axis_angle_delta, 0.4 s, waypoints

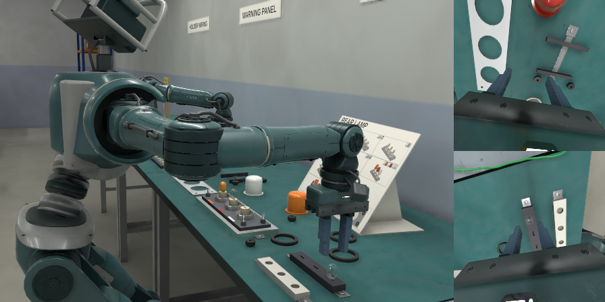R 387 -491 81, 0 1 -100, -100 0 0, 33. L 464 292 86, 1 0 -100, 100 0 1, 70. Base. Camera -113 -1164 419, 37 91 -19, 93 -37 2

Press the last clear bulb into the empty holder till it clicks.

right position: 0.0 0.0 -0.9; rotation: -0.78 -0.63 0.03 0.2
left position: 0.0 0.0 0.0
base: 0.0 0.0 0.0
